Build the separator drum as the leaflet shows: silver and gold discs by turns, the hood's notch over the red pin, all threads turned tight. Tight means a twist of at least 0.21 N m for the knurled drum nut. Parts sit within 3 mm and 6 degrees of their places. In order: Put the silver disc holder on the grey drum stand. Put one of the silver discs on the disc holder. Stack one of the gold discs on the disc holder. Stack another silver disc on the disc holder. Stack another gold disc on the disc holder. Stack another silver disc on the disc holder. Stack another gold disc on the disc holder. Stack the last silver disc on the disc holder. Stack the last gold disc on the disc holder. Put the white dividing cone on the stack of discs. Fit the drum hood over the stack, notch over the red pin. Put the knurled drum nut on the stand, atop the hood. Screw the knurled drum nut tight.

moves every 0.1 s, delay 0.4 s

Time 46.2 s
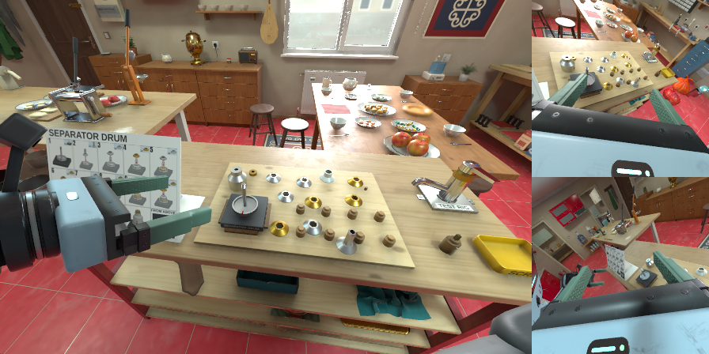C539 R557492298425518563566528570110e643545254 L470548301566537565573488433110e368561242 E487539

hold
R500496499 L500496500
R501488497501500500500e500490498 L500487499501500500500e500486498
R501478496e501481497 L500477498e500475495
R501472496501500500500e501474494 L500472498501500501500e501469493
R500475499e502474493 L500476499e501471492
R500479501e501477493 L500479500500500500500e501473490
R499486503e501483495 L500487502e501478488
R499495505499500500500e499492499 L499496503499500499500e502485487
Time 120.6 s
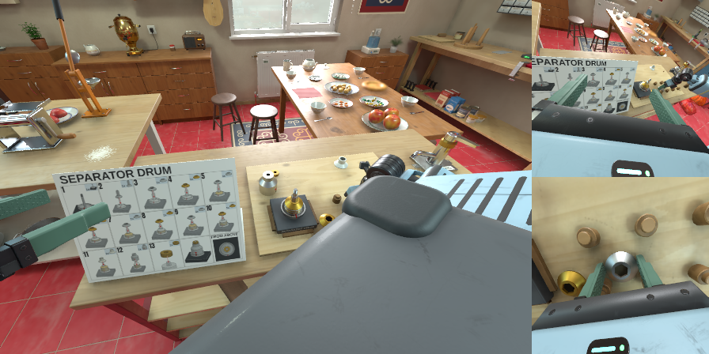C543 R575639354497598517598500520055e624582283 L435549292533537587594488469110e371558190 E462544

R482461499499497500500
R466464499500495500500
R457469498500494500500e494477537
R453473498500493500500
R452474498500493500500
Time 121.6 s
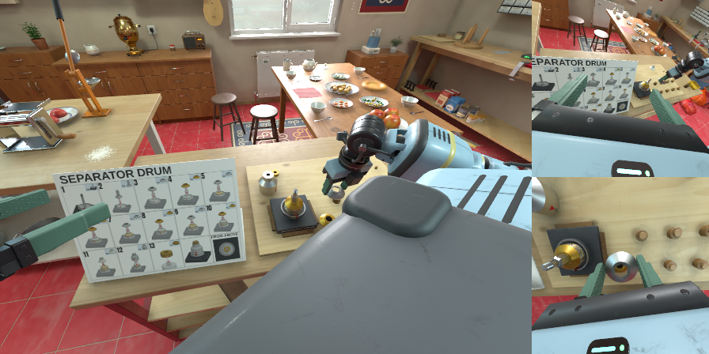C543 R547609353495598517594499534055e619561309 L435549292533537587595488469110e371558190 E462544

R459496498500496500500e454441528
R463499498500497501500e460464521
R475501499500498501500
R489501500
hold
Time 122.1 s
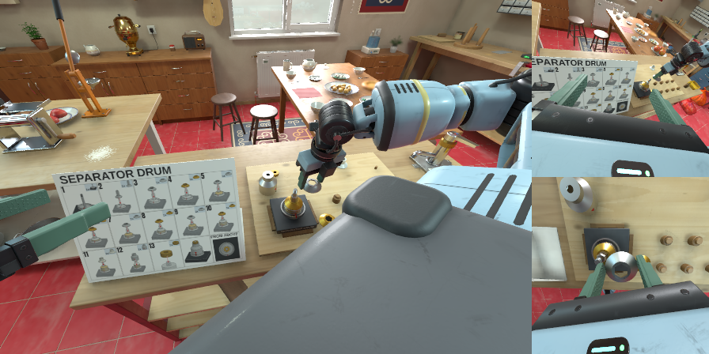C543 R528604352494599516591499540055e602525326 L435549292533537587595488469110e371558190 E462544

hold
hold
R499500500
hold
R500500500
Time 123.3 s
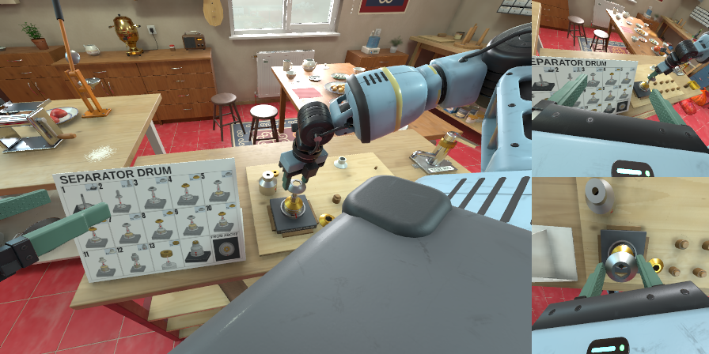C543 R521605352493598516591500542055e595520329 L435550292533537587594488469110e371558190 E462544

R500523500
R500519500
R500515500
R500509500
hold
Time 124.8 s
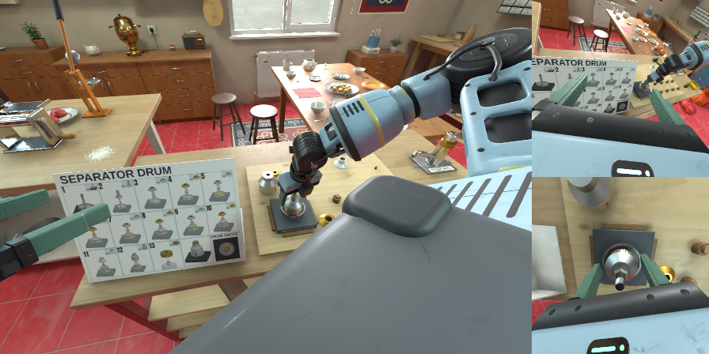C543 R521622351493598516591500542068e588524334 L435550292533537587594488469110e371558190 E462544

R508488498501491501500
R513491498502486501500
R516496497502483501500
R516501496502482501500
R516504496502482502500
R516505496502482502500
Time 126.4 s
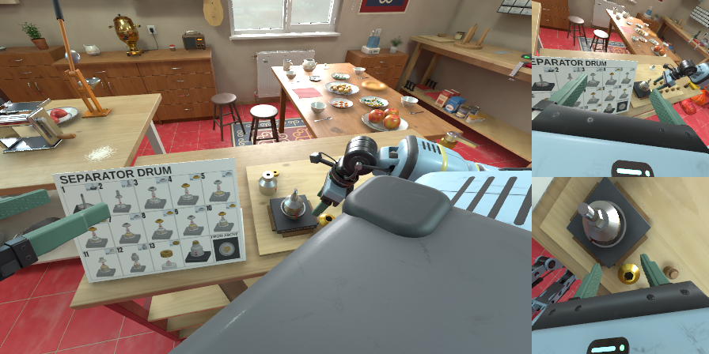C543 R542623346473596509533500595068e623568300 L435549292533537587594488469110e371558190 E462544

R507505499
R502502499500499500500
hold
hold
hold
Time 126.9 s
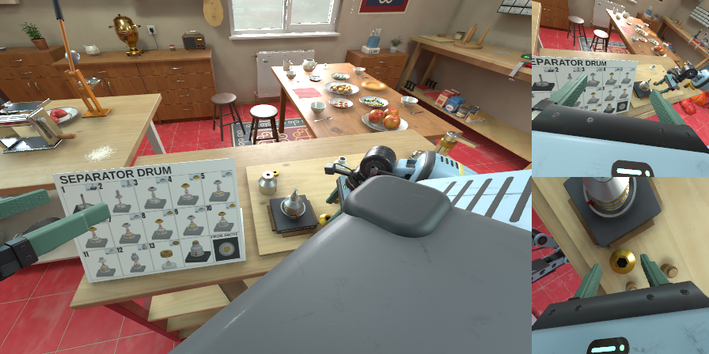C543 R551628343469595504513500599068e626573290 L435549292533537587594488469110e371558190 E462544

R500505500
R499512500
R499519500
R499522501
R498519501
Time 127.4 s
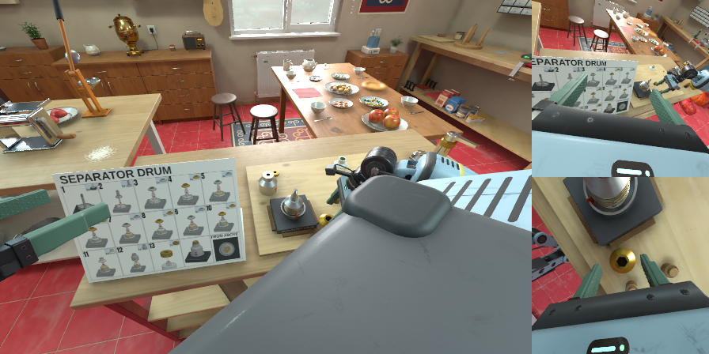C543 R551629343469595504513500599068e625573290 L435549292533537587594488469110e371558190 E462544

R498514501
R498507500
hold
hold
hold
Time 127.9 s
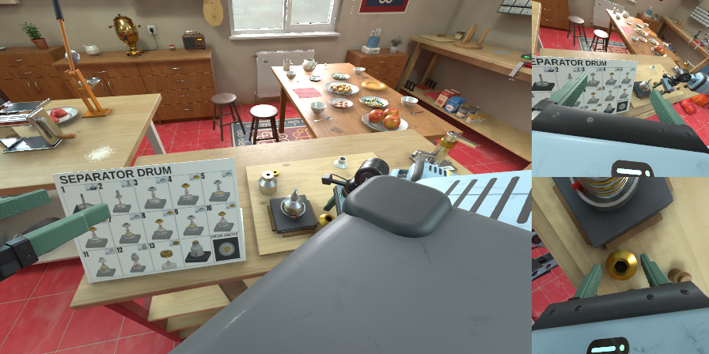C543 R550639344469595504513500599068e624574291 L435549292533537587594488469110e371558190 E462544

hold
R500500500500499500481
hold
R500500500500500500500
hold
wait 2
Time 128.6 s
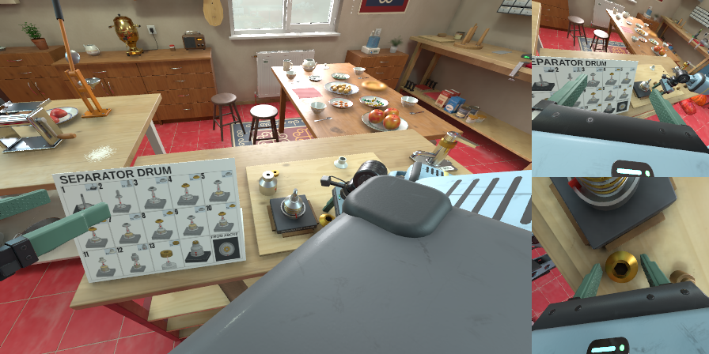C543 R550639344469595504512500599057e624574292 L435549292533537587594488469110e371558190 E462544

R500495500500500500490
R500488500
R498477500500501500500
R495467501500503500500
R487461503500507500500
R478458505499512500500
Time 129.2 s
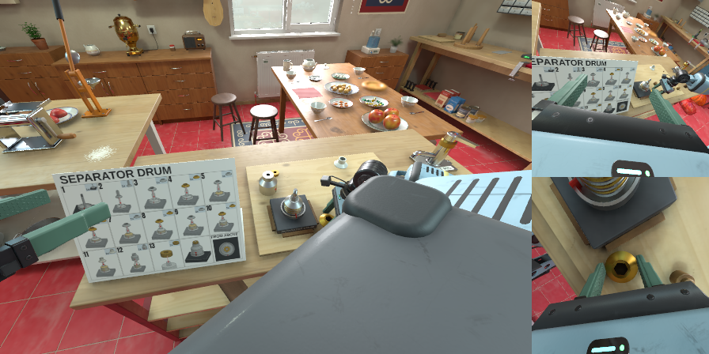C543 R550638344469595504512500599055e625574291 L435549292533537587594488469110e371558190 E462544

R473458507499515500500
R472459507500515500500
R471462507500515500500
R469466507500516500500
R466479508500515500500
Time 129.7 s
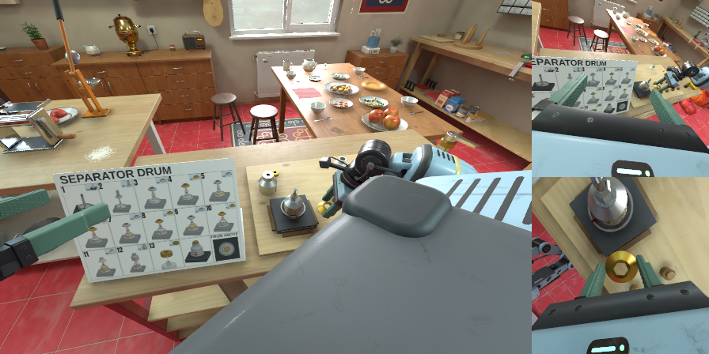C543 R543618345470595508526500597055e623569299 L435549292533537587594488469110e371558190 E462544

R467494508500513500500
R476503506500509501500e473447526
R485506503500505501500e482476514
R493505501
hold
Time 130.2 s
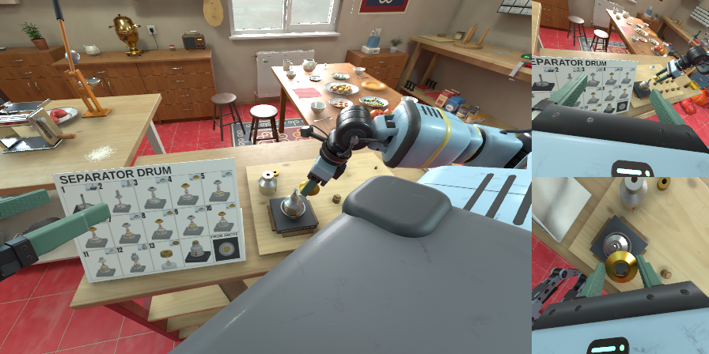C543 R526603349474595516551499586055e612539320 L435549292533537587595488469110e371558190 E462544

hold
hold
hold
R501505501
R501512501
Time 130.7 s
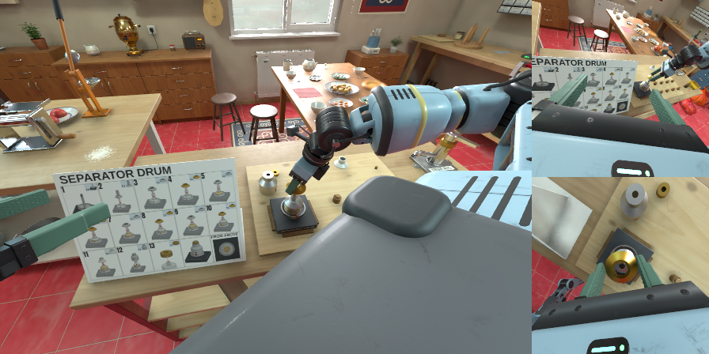C543 R520604350474595518557500582055e607532323 L435549292533537587594488469110e371558190 E462544

R500521500
R500526500
R500525500
R500521500
R500516500
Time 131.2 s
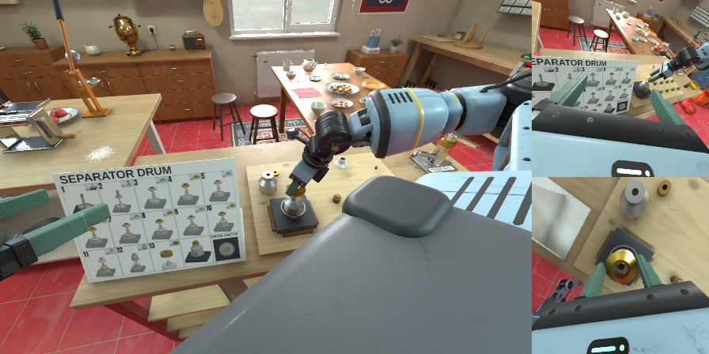C543 R521609350474595518557500582055e606532324 L435549292533537587594488469110e371558190 E462544

R500513500
R500507500
hold
hold
R500500500500500500513
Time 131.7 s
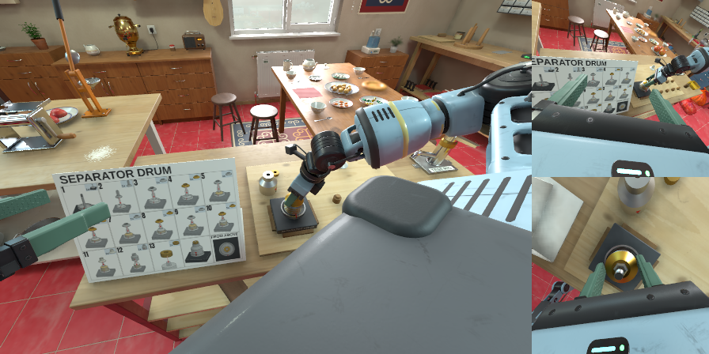C543 R521620350474595518557500582055e602531328 L435549292533537587594488469110e371558190 E462544

R500500500
hold
hold
hold
hold
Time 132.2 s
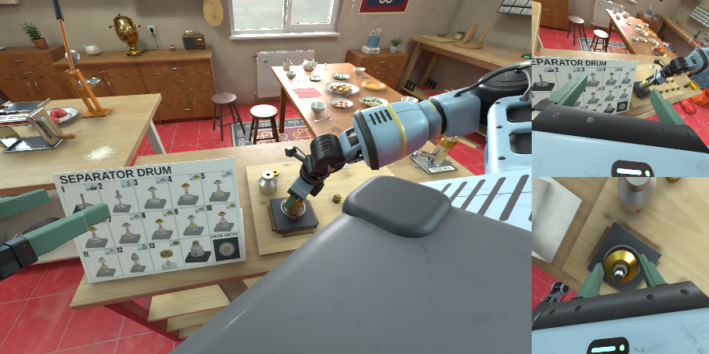C543 R521621350474595518557500582068e601531328 L435549292533537587594488469110e371558190 E462544

R500494500
R501486501
R502474503501501501500
R506465506501503501496
R514462515500507501500
R522467524500511501496
R529483532501515501500
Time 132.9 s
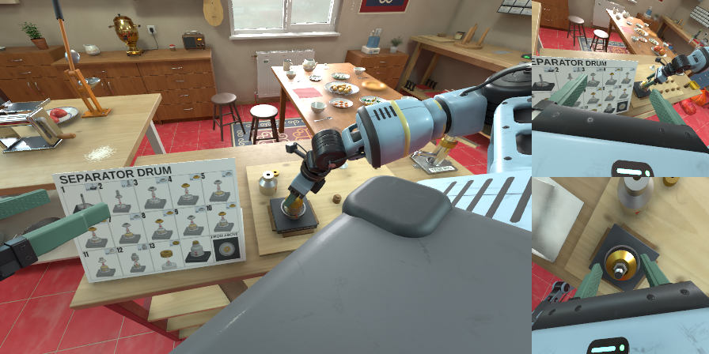C543 R521614351474595518557500582068e605532325 L435549292533537587594488469110e371558190 E462544

R533499536502517502496e514535485
R535511538502518502500
R536518538502518501496
R535520537503517500500
R535520537503517501496
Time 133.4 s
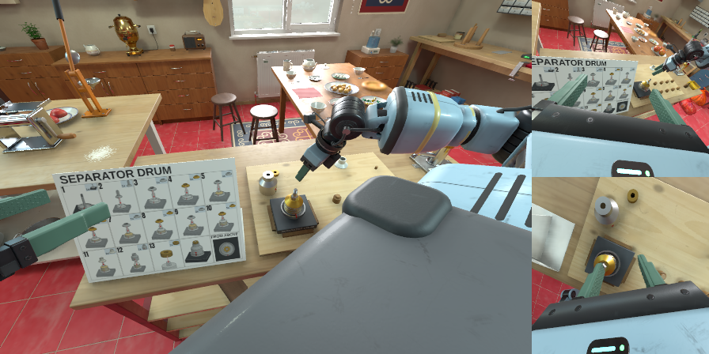C543 R533602364476594526574501568056e616548316 L435549292533537587594488469110e371558190 E462544

R535521537503517501500
R535521537503518501496
R534520537503518500500
R534520537503517500497
R536518537503516500500e483458520
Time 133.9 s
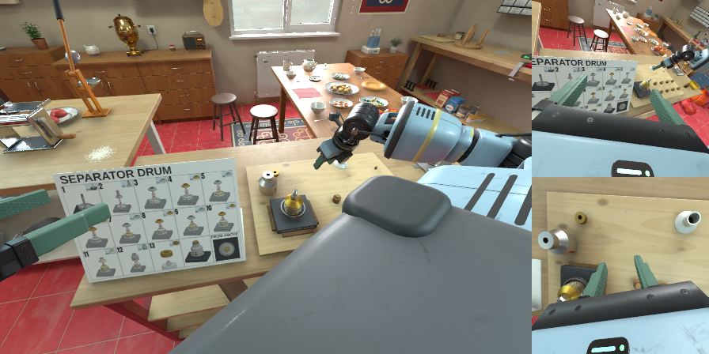C543 R552612384484592536591501541048e618555312 L435550292533537587594488469110e371558190 E462544

R537515537503515500500e476458523
R534512535503513500500
R529508531503510500500
R521505523502507500500
R513503514501504499500
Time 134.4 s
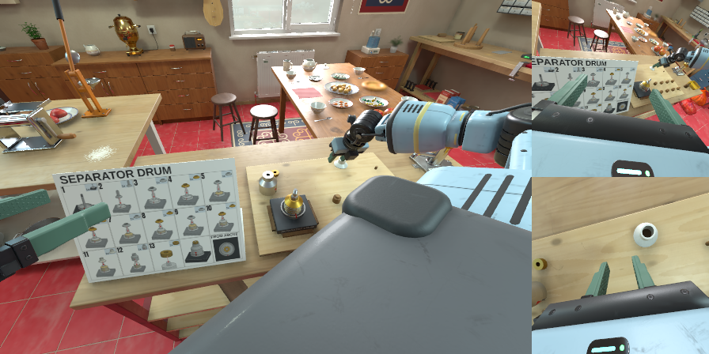C543 R570622402494590543599500514041e614544318 L435549292533537587595488469110e371558190 E462544

R506501506
R502500502500501500500
hold
hold
hold
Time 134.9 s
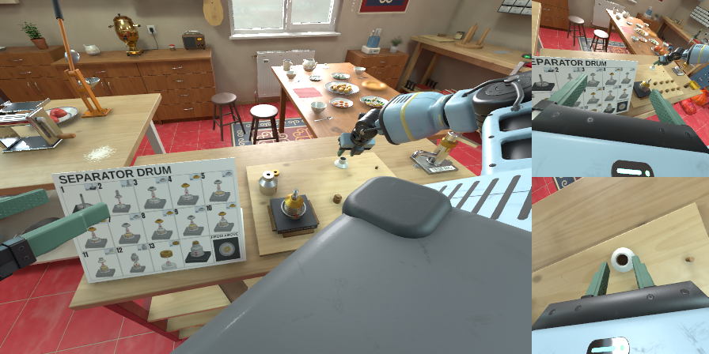C543 R582625414501589546600500499041e603535327 L435549292533537587594488469110e371558190 E462544

hold
hold
R500500499
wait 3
R500505500
R500511501
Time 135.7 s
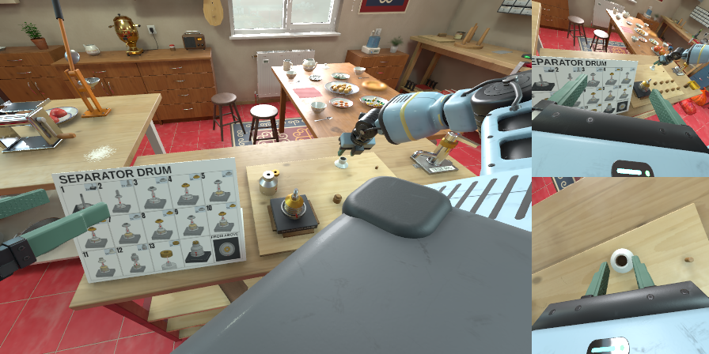C543 R582625414501589546600500499041e603535327 L435549292533537587594488469110e371558190 E462544

R500516502
R500519503
R500517503
R500511504
R500506503
hold
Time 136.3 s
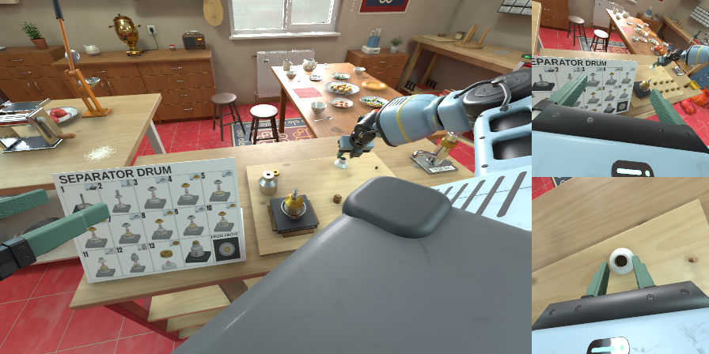C543 R582630414501589546600500499041e599536330 L435549292533537587594488469110e371558190 E462544

hold
hold
hold
R500500500500500500482
hold
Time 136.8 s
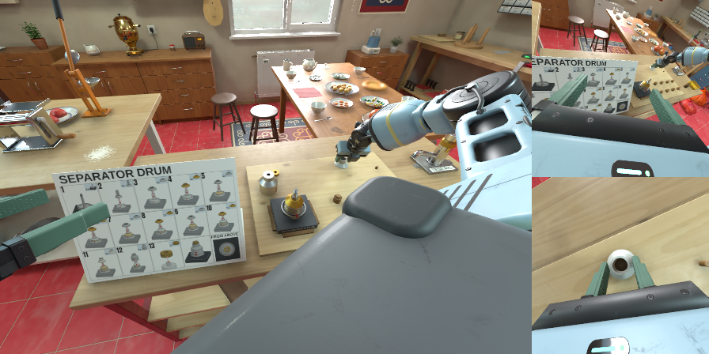C543 R582635416501589546600500499041e597538332 L435549292533537587594488469110e371558190 E462544

hold
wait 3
R500494499500500500490
R499487499
R496477496
R492469490500499500500
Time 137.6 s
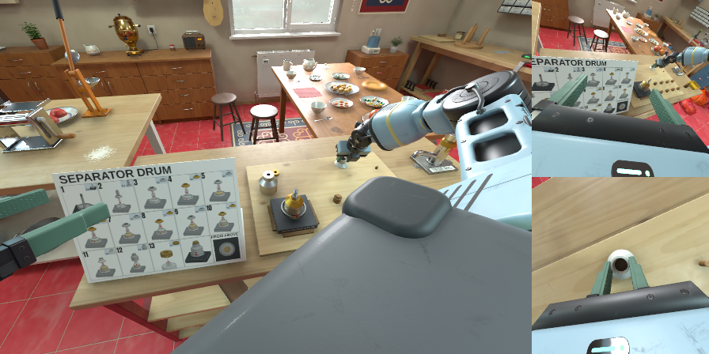C543 R582635416501589546600500499030e597538332 L435549292533537587594488469110e371558190 E462544

R482471479500498500500e528496480
R473479468499498500500
R468483464499498500500
R466485463499498500500
R465484463500497501500e521553479
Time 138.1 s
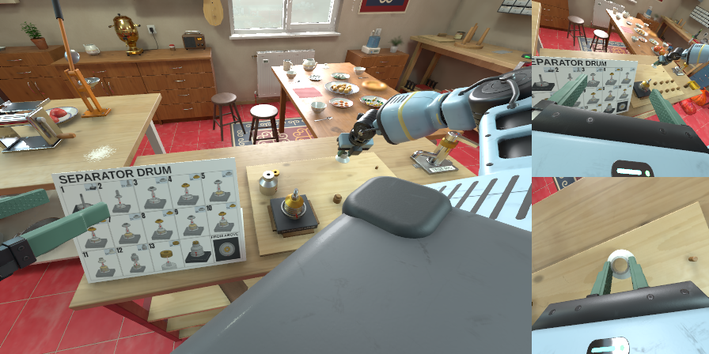C543 R578623411500589546600500500030e605534325 L435549292533537587594488469110e371558190 E462544

R464482463500497501500e513545483
R469481462500498500500e506524490
R467481463500498500500e501505498
R467482464499498500500
R467483464499497500500
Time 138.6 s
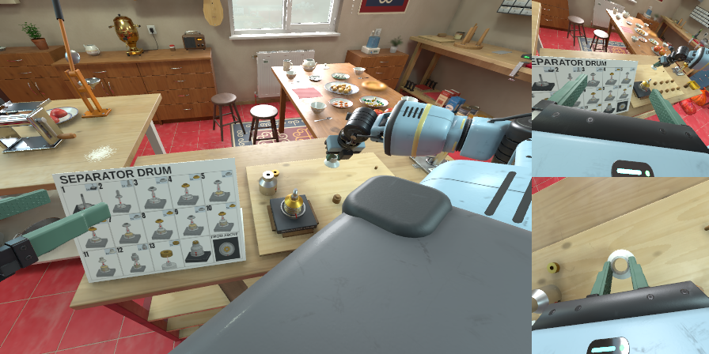C543 R560614392498589546600500504030e616552314 L435549292533537587594488469110e371558190 E462544

R467483464
R467484463499498500500
R467486463499498500500
R466490462499498500500
R468495465499498501500
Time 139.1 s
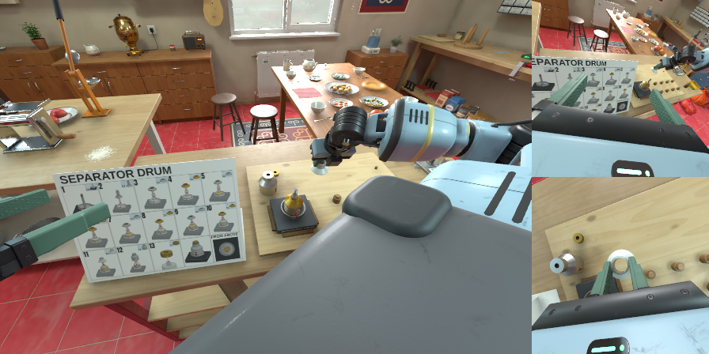C543 R542604372496589546600500508030e615545317 L435549292533537587594488469110e371558190 E462544

R472499469499498501500
R480501478
R488502486500499500500
R494501494
hold
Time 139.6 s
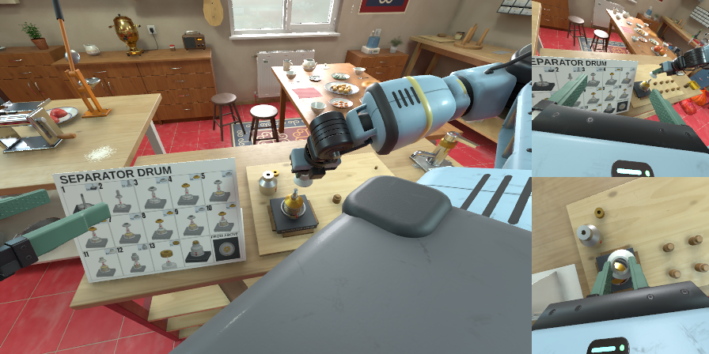C543 R525599354494589545599500512030e600521326 L435549292533537587594488469110e371558190 E462544

hold
hold
hold
R500506500
R500512500
R500517500500500499500
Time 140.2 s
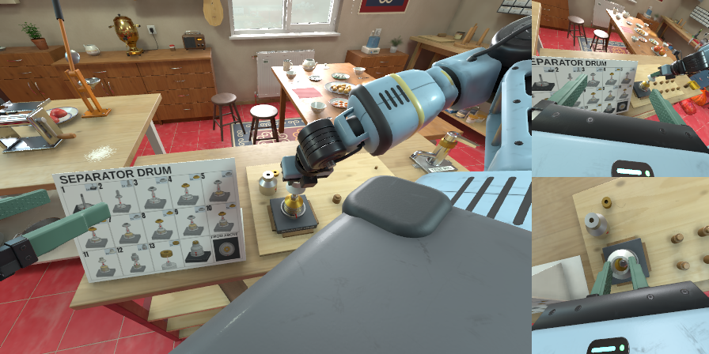C543 R522600350494589545599500513030e595518328 L435549292533537587594488469110e371558190 E462544

R500520501
R500522501
R501521500
R501517499
R500513500
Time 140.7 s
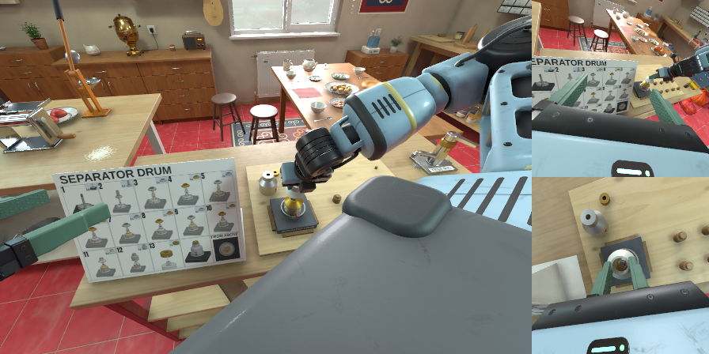C543 R522607350495589545599499513030e591519331 L435549292533537587594488469110e371558190 E462544

R499507500
hold
R500500500
hold
R501500500500500500511
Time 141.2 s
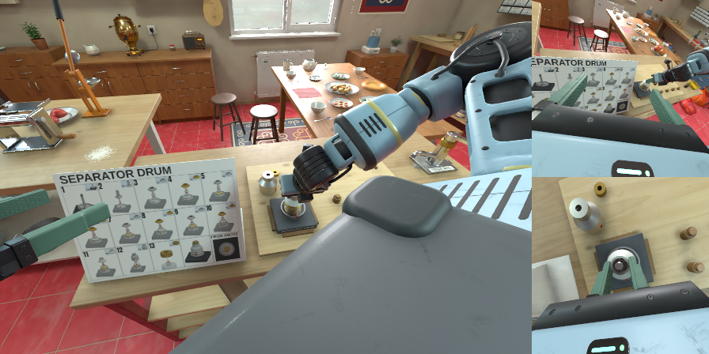C543 R522615350495589545599500513030e588522334 L435549292533537587594488469110e371558190 E462544

hold
R500500500
hold
hold
hold
R500494500
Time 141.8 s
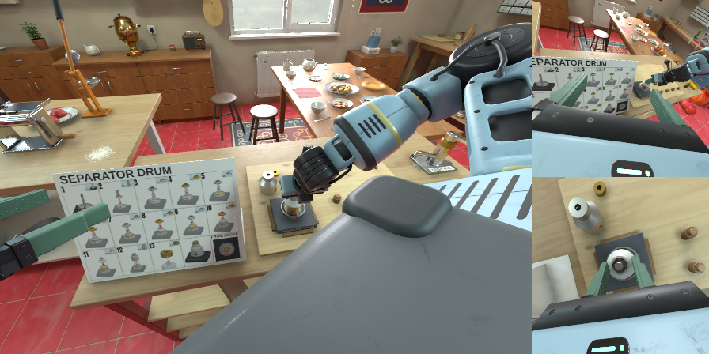C543 R522615350495589545599500513041e588522334 L435549292533537587594488469110e371558190 E462544

R499488502500499500503
R494480508500495500500
R489478516500491500505
R483489525500487500500
R479504530499484500504
R477514534499483500500
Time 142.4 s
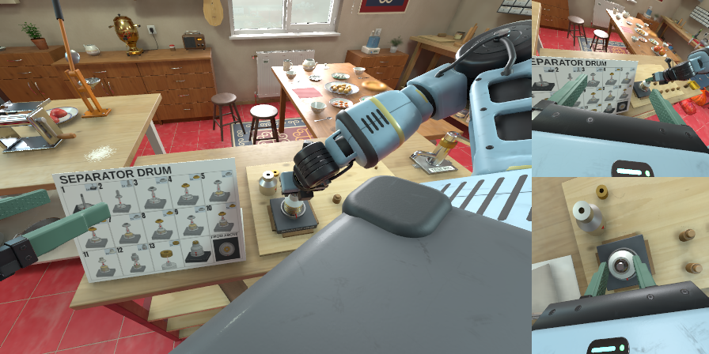C543 R521610351493589545599499516044e590520332 L435549292533537587594488469110e371558190 E462544

R476516536499483500500
R477515535499485500500
R478511532500487501500
R484507524500492501500
R490504515500496500500
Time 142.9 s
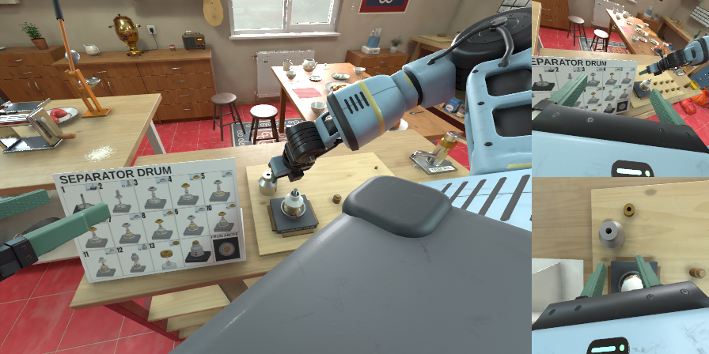C543 R510612367482590540590500543052e583518335 L435549292533537587595488470110e371558190 E462544

R495501507
R499500502
hold
hold
hold
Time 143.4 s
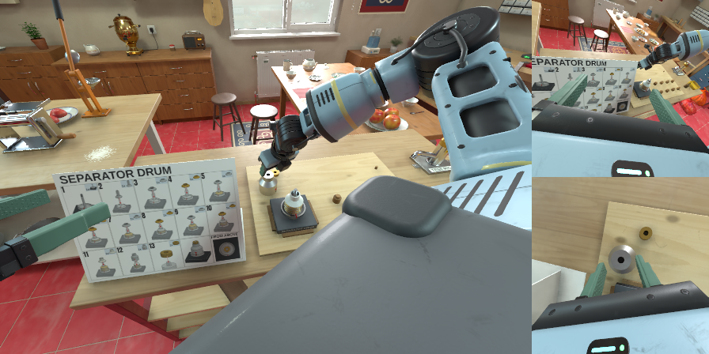C543 R503615379476590536584500554052e573519338 L435549292533537587594488469110e371558190 E462544

hold
R500504500
R500509500
R500515501
R499518502
R499517502
R499511502
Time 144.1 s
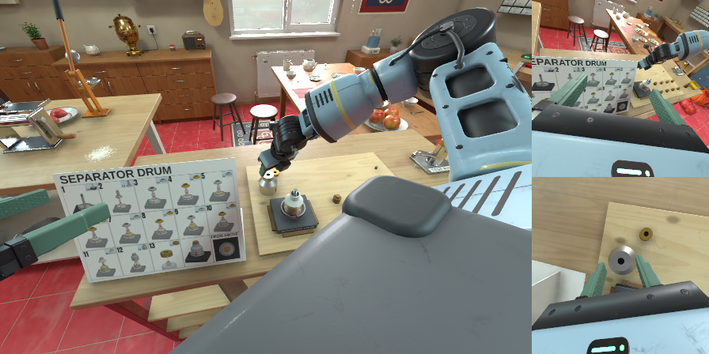C543 R503617379476590536584500554052e573520339 L435549292533537587594488469110e371558190 E462544

R499505501
hold
hold
hold
hold
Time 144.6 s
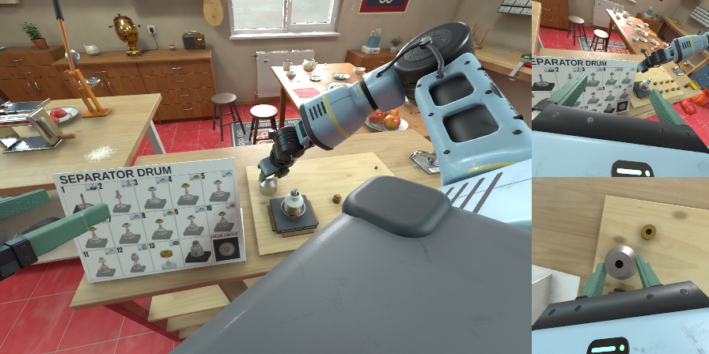C543 R502624379476590536584500554052e570523340 L435549292533537587594488469110e371558190 E462544

R500500501500500500479
hold
R500500500
hold
hold
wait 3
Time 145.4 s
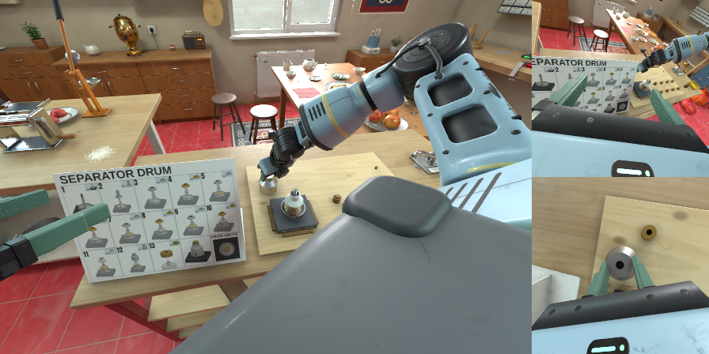C543 R502624380476590536584500554040e570523340 L435549292533537587594488469110e371558190 E462544

R500495500
R500487500
R500475500
R500466498500501500500
R501462493500505500500e510478491
R503463487500511500500e508478489
R504469482500515500500
R505480479499517500500
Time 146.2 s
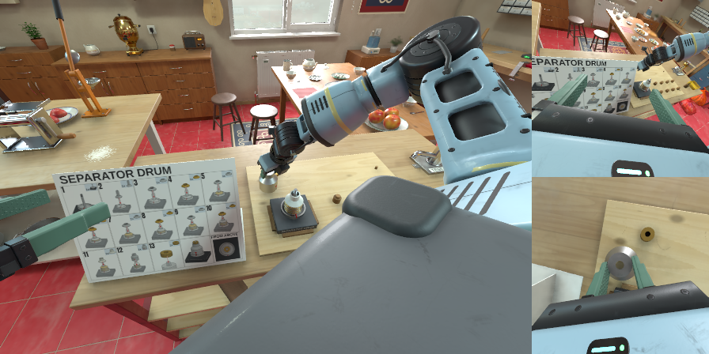C543 R502617380476590536584500554040e573518338 L435549292533537587594488469110e371558190 E462544

R503477480500518500500
R504479479500518500500
R504480479500517500500
R505481479499517500500
R505482477499518500500
